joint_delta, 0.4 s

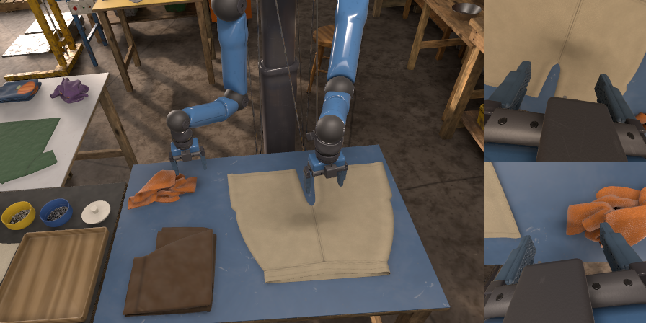R joints 47 -3 118 0 -115 -47, 301 -452 963, 0 0 -100, 0 -100 0, 94. L joints -28 39 74 0 -113 28, 579 -47 1057, 0 0 -100, 0 -100 0, 94. Torso joints 785. Base. Camera 1253 -363 1911, -70 8 -71, 19 98 -8

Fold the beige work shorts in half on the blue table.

R502503494500502498500 L498503493499503502500 B490514571
